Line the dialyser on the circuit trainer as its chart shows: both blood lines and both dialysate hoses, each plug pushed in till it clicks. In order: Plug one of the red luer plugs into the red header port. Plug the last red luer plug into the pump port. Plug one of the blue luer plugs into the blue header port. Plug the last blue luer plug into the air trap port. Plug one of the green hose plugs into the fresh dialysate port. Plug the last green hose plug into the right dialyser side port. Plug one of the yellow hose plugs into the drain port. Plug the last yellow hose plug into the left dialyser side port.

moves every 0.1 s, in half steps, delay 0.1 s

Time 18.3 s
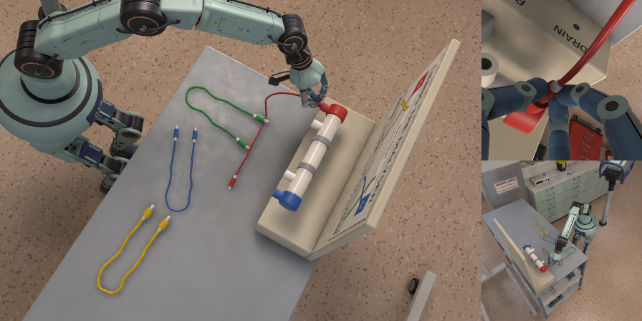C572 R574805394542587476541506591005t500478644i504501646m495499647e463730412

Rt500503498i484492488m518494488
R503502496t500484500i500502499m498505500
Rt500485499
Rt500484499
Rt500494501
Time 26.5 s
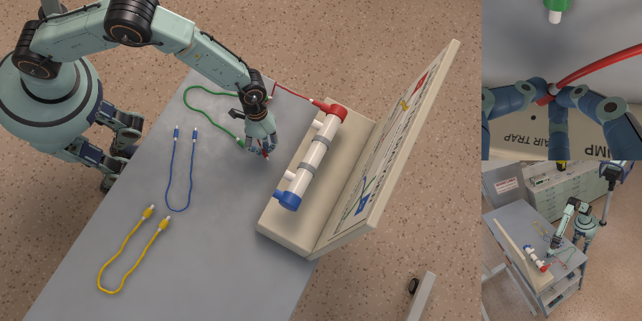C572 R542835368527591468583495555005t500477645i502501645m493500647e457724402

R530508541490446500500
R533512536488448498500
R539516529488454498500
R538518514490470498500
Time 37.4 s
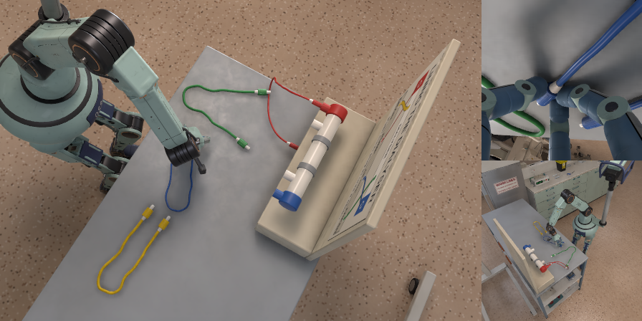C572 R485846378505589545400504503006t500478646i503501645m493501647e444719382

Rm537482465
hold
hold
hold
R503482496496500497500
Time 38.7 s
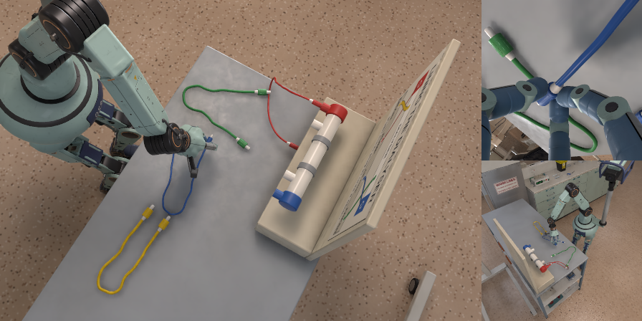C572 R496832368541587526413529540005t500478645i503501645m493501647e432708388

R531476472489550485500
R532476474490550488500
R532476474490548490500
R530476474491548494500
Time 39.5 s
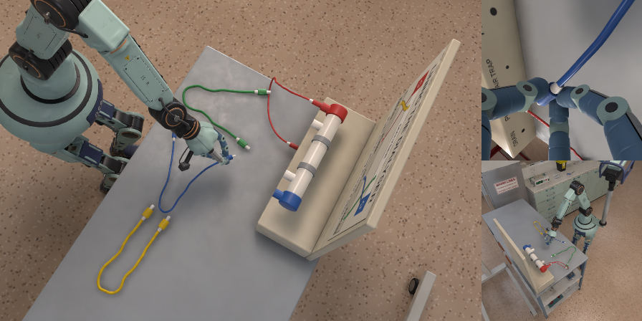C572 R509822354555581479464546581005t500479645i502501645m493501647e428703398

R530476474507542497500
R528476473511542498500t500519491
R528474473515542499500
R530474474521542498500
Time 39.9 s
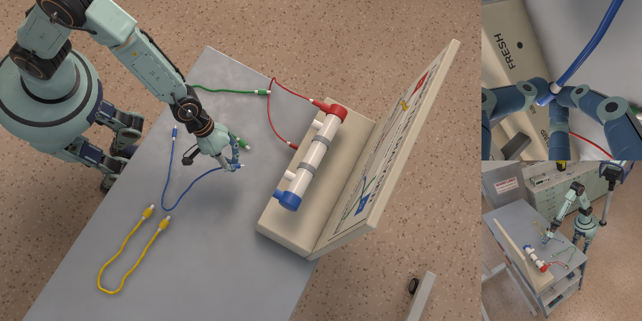C572 R515817349547582466493541591005t500478646i503501645m493501647e431704399

R531474472524544495500t500522489i473485476m532485473
R531474468528542494500t500524487i471483472m534483469
R534474466530540492500t500527485i468482468m537482465
R538474467531536490500
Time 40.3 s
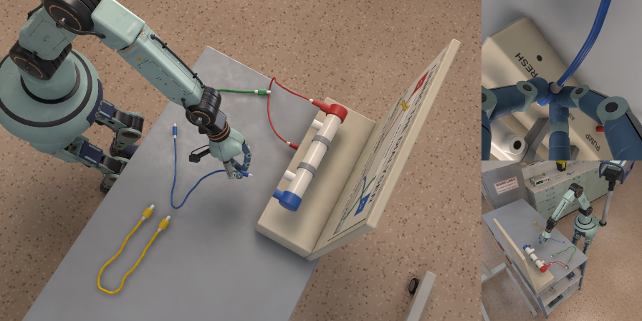C572 R521812343538587468524524594005t500478645i503501645m493501647e434707397

R540476466531530488500
R539482469521518490500
R534488476508508491500t500524487i470483472m535483469
R519494488t500518491i476486480m529487477
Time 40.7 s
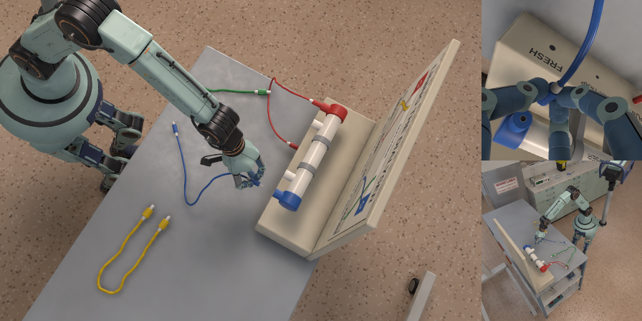C572 R531807335539589478545502589005t500479645i502501645m493501647e440712390

hold
hold
hold
hold
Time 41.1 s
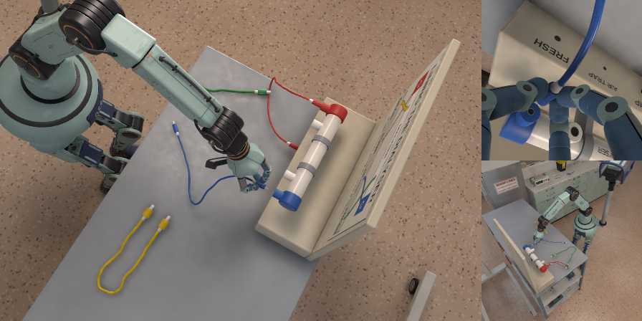C572 R532806334541589478546501589005t500478645i503502646m493501647e440713390

hold
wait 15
R505498497500502500500
R507494495
R509494494
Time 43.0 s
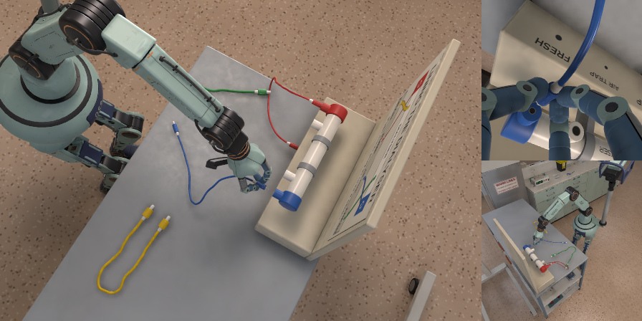C572 R533806334541589478547501588005t500478645i503502646m493501647e440713390

R509496494498500498500
R507498495
R505498497
R507500495
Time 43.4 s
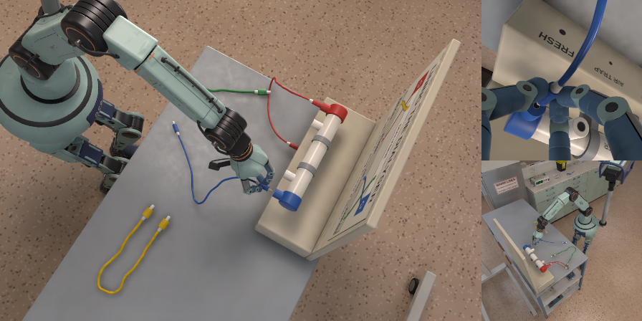C572 R535805333541588477547501588005t500478645i503502646m493501647e441713389

R509500494
R509500494
R509500496
R507500497
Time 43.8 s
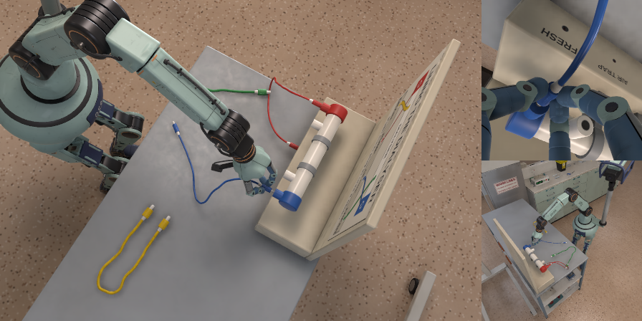C572 R536805332541588477547501588005t500478645i503502646m493501647e442715388

Rt500521489i473485476m532485473
Rt500524487i470483472m534483469
Rt500527485i468482468m537482465
hold
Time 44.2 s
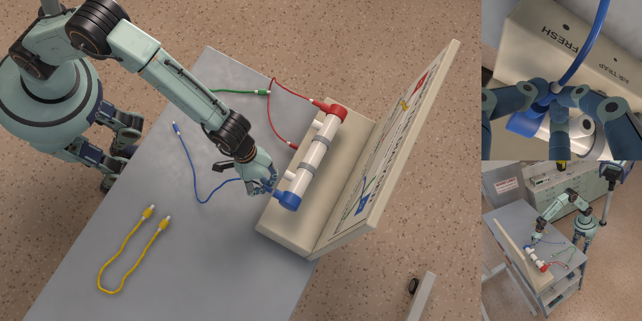C572 R537805332541588477547501588005t500479645i503502646m493501647e443715388

R502500498t500526485
R507500495
R511500494
R514500493m536482465
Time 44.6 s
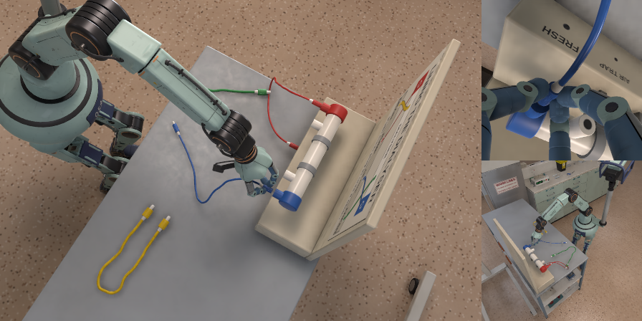C572 R537805331541588477547501588004t500479645i503502646m494501647e443715388

R516500491
R518502492
R516502491
hold
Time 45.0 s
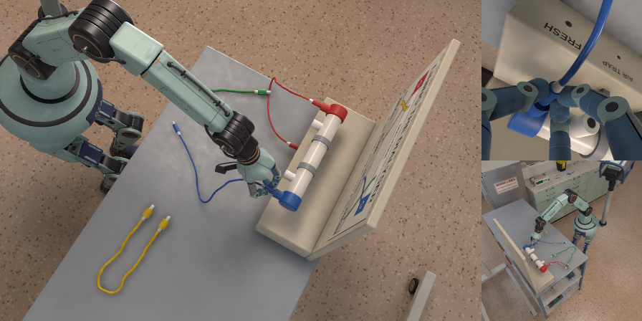C572 R539805331541588477547501588004t500479645i503502646m494501647e444717387

R511504494
R507504497
R502504498
hold
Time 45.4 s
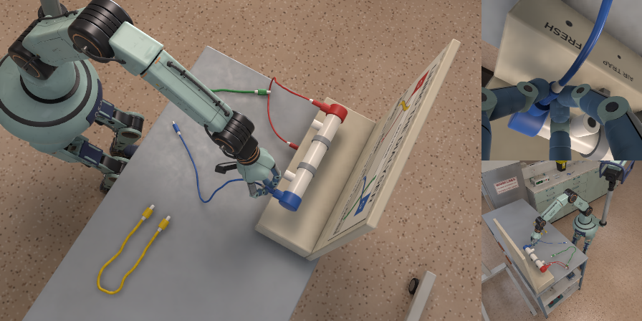C572 R539804331541588477547501588004t500479645i503502646m494501647e444717387

R504502499
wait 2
Rt500504497i485491488m518492487
Rt500485499i501500498m499503499
hold
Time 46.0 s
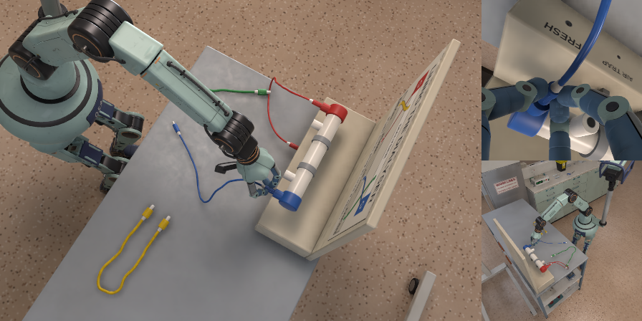C572 R539805331541588477547501588006t500477645i504501645m494501647e444716387

Rt500485499m500503500
Rt500492501
Rt500498502
R500502500i498499499
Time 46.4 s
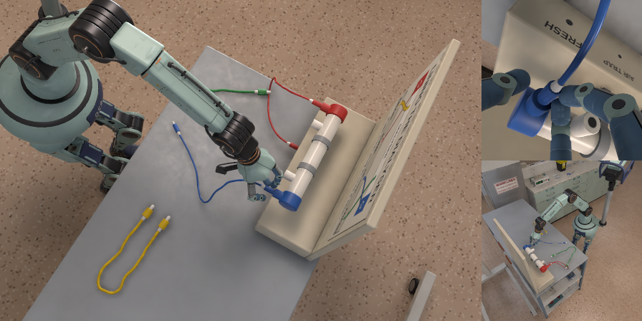C572 R539805330541588477547501588020t500461644i505503644m491504647e444716387

Rt500502502i498499500
Rt500501501
hold
Ri499499499
hold
R498498502
R483488511
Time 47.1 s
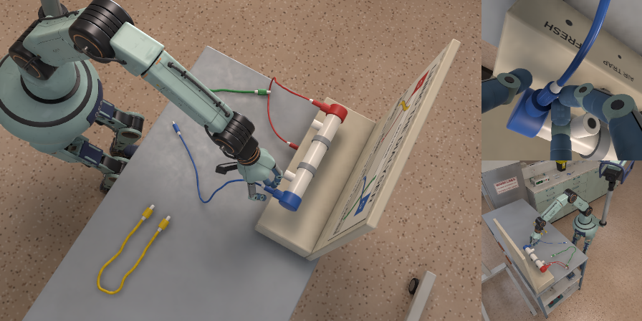C572 R539805331541588477547501588019t500463646i505503645m491504648e444716387

R466478524500498502500
R449482540491488506500
R437494554479478512500
R439506555470468514500
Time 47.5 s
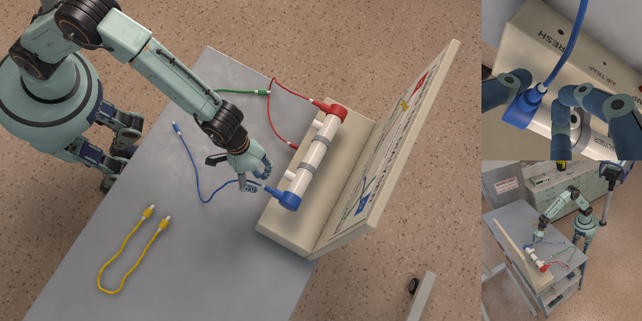C572 R529802338540588474539510592019t500463646i505502645m491504647e436708394

R447514548467462513500
R454518541467458509500
R457518538468456508500
R458518534472456508500
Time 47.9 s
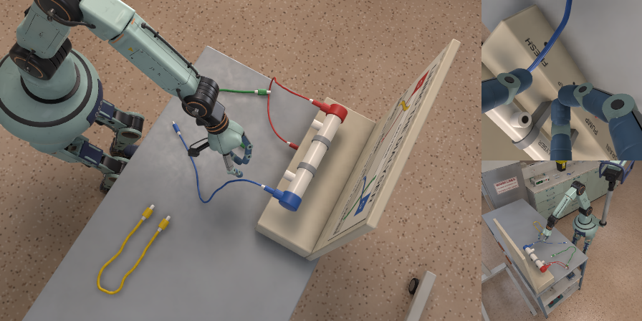C572 R519805347542584465512533594019t500463646i505502645m491504647e429703400

R460518533476456507500
R463520531478456506500
R463520529481456504500
R465520529485456505500
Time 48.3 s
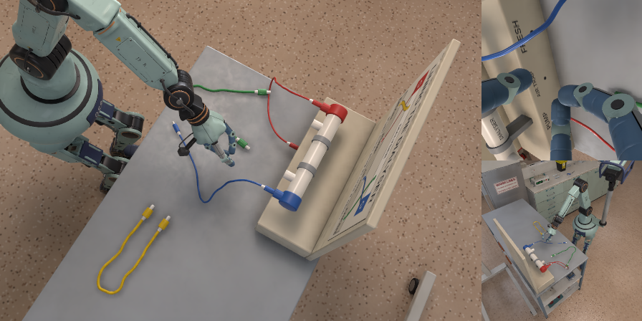C572 R511808354550579466479549584019t500463646i505502645m491504647e422700404

R466520527489456504500
R464522527491454504500
R461524529494454507500
R459524528496452507500
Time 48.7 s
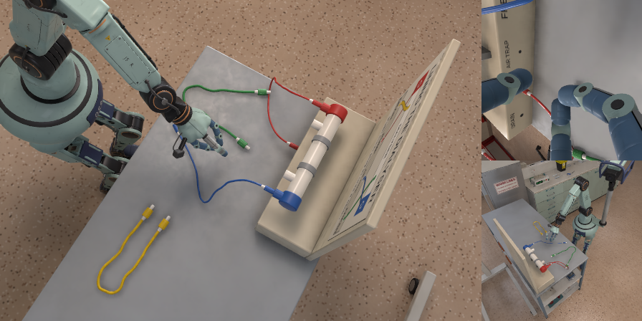C572 R502813361558579480448555565019t500463646i505502645m491504647e417698404

R459524528498450508500
R460524526502450511500
R460526526504448511500
R460526524505448513500
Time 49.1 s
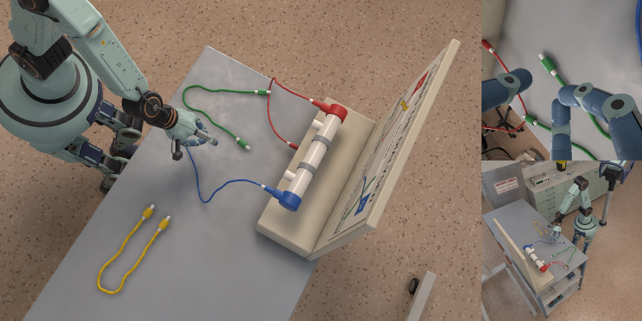C572 R494817367557582499427551544019t500463646i505502645m491504647e416698403

R462524525507446516500
R464524523506446518500
R467522520506448520500
R467522520508448522500
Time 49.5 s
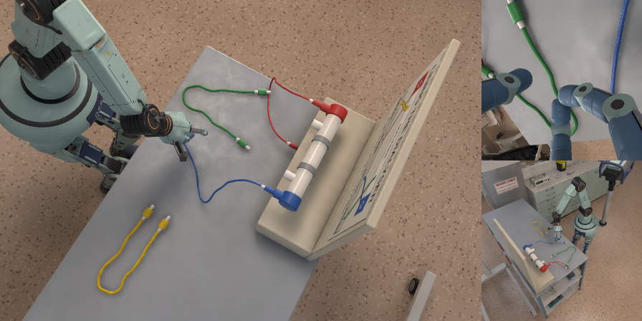C572 R486823373542587524409541512019t500463646i505502645m491504647e420700398

R470522518507446524500
R472524519505446526500
R474526519502446527500
R475526519502450527500
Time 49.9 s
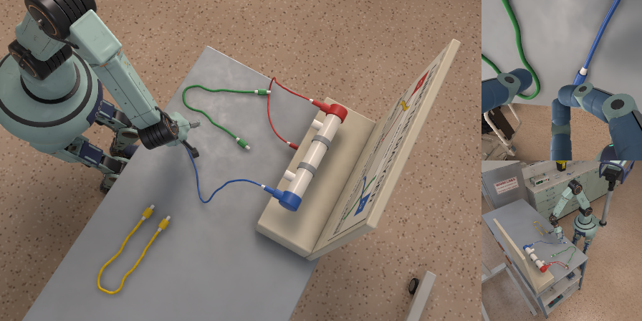C572 R477828379509591540407522471019t500463646i505502645m491504647e429705392

R476528515505456526500
R481530512506468522500
R488530510503482515500
R495518505503492507500
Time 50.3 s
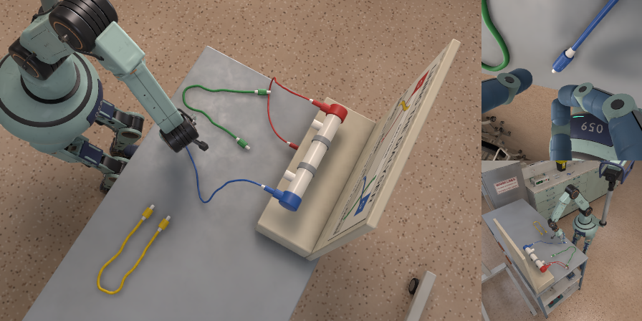C572 R472835382484589542414509449019t500463646i505502645m491504647e438711389

R498506502
hold
hold
R502514500
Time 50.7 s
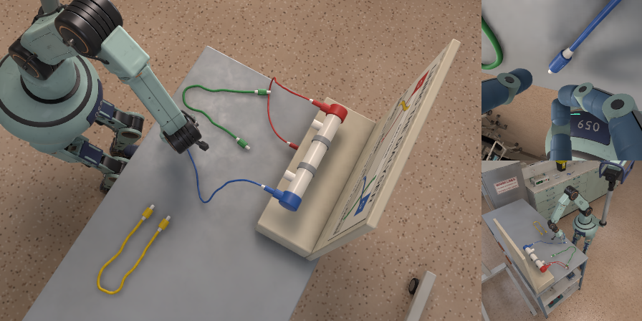C572 R472835382483589543415509449019t500463646i505502645m491504647e439712388

R502526500
R500530498498502500500
R500528500
R500528500
